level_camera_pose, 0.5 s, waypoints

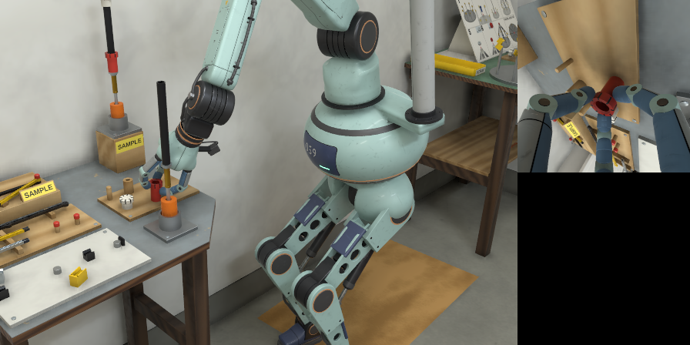R -221 617 1215, -51 82 24, 1 29 -96, 26, tips 0 -20 147, 18 10 146, -19 12 146. Camera 669, 0 44 90, 100 0 0
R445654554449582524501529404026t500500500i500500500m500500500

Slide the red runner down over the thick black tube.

R445632553449582524501529404010t500508496i492496496m509493496
